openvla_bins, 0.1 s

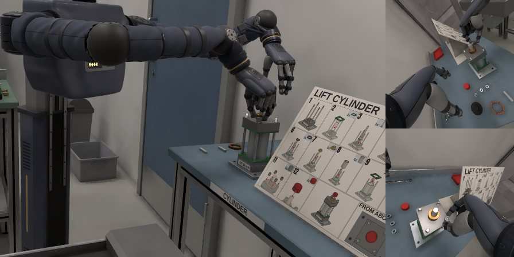R 178 -37 1172, 0 88 47, 91 19 -37, 7, tips 16 31 124, 17 62 125, 7 45 63, -10 42 56, -22 41 51. L 252 -130 1370, -9 96 26, -46 -27 84, 90, tips 15 6 124, 24 -99 125, 7 -99 125, -10 -40 66, -22 -39 59. Base. Camera 427, 9 -96 -26

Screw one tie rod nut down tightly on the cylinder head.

128 129 128 126 95 121 22 127 128 128 128 128 128 128 128 131 128 126 129 128 126 130 128 128 128 128 128 128 239 128 128 128 128 128 128 128 128 128 128 128 128 128 128 128 128 128 128
